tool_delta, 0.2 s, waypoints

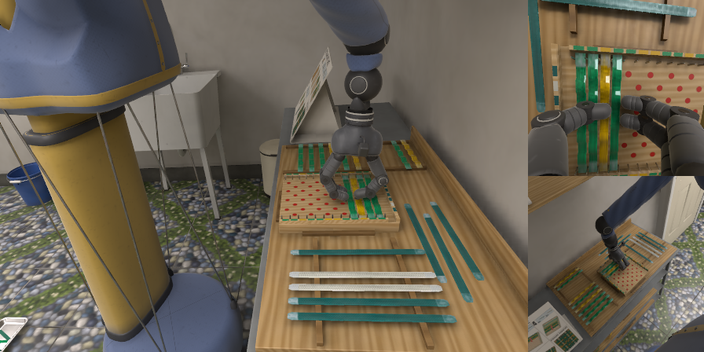R 167 451 724, -9 99 -10, -99 -8 12, 13, tips 0 -19 158, 15 17 160, -15 17 160. Base. Camera 499, -4 46 89, 100 9 0

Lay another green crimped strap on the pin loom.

R497503487500501499501t500500500i500500500m500500500 B500500500
